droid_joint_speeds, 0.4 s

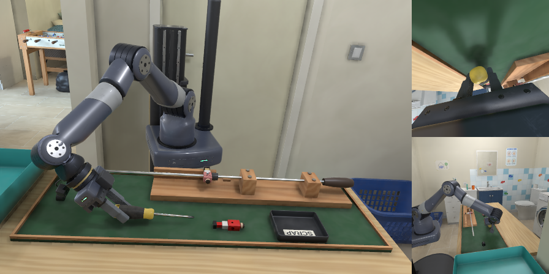R joints 41 62 51 39 91 55, 558 -244 825, 17 68 -71, -97 23 -1, 33. Torso joints 386. Base. Camera 1200 -271 1332, -86 30 -42, 29 95 8

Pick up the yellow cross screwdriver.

[-0.21, -0.30, -0.11, -0.40, -0.01, -0.65, 0.74, 0.000, 0.000, 0.000, 0.000]
